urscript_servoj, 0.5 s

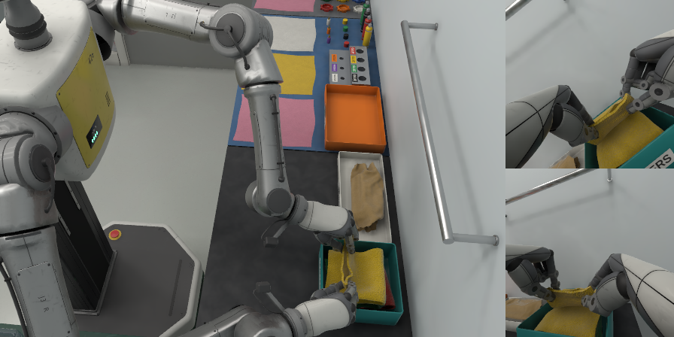R joints 15 49 -33 98 14 -2 80, 686 -260 111, 41 73 -54, 87 -14 47, 0, tips 17 42 134, 18 59 135, 7 48 68, -11 46 61. L joints 107 0 -118 73 -141 61 -56, 696 -172 117, 48 -4 -88, -87 11 -48, 0, tips 17 -39 135, 18 -56 136, 7 -49 68, -11 -47 60. Torso joints 701. Base. Camera 525 -720 1036, -5 64 -77, 100 7 0
servoj([0.2615, 0.8549, -0.5833, 1.7047, 0.2413, -0.0414, 1.3912]) # right
rq_move(255) # right
set_thumb([0.017, 0.042, 0.134]) # right
set_index([0.018, 0.059, 0.135]) # right
set_middle([0.007, 0.048, 0.068]) # right
set_ring([-0.011, 0.046, 0.061]) # right
servoj([1.8687, 0.0046, -2.0570, 1.2763, -2.4590, 1.0591, -0.9710]) # left
rq_move(255) # left
set_thumb([0.017, -0.039, 0.135]) # left
set_index([0.018, -0.056, 0.136]) # left
set_middle([0.007, -0.049, 0.068]) # left
set_ring([-0.011, -0.047, 0.060]) # left
set_torso([0.701])
set_base([0.000, 0.000, 0.0000])

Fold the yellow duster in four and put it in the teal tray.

rq_move(219) # right
set_thumb([0.015, 0.030, 0.134]) # right
set_index([0.016, 0.072, 0.135]) # right
set_middle([0.006, 0.047, 0.078]) # right
set_ring([-0.011, 0.043, 0.071]) # right
rq_move(217) # left
set_thumb([0.015, -0.029, 0.134]) # left
set_index([0.016, -0.072, 0.135]) # left
set_middle([0.007, -0.048, 0.078]) # left
set_ring([-0.011, -0.043, 0.071]) # left
